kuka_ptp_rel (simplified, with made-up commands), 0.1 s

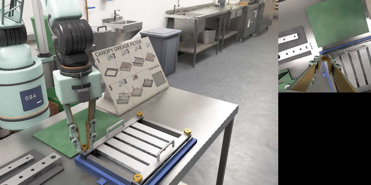R joints 15 43 98 0 39 -170, 806 -212 947, 0 0 -100, 43 90 0, 24. Torso joints 153. Base. Camera 1357 -640 1422, -56 73 -41, 79 61 0

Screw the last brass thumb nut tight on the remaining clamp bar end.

PTP_REL {A1 0.04, A2 0.18, A3 -0.02, A4 0.00, A5 -0.14, A6 -0.04}
GRIP(16.1)
